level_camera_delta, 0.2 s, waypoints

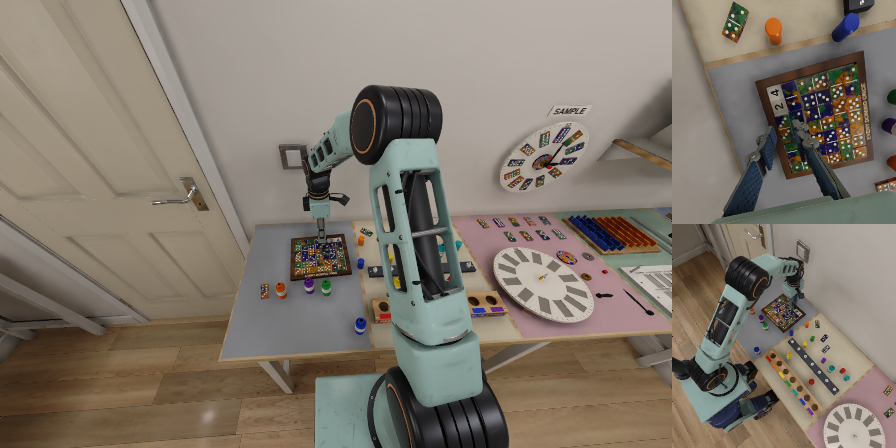R -53 602 551, 0 100 0, 12 0 -99, 29. Base. Head -3 45. Camera 1500, 0 71 71, 100 0 0

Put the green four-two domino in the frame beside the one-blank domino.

R518474505500509500502
